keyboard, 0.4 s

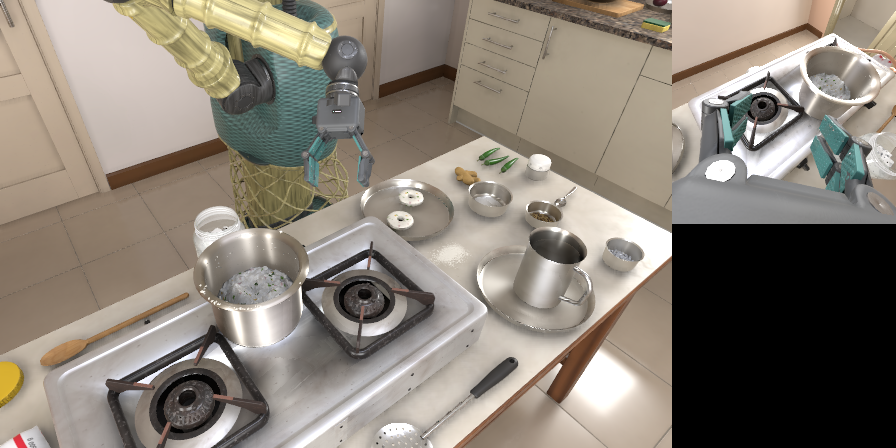R 3 483 686, -6 66 -75, -96 16 22, 86. Camera 785, 0 65 76, 100 0 0

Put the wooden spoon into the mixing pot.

> a90 f5 s20 i5 e8 l1 x10
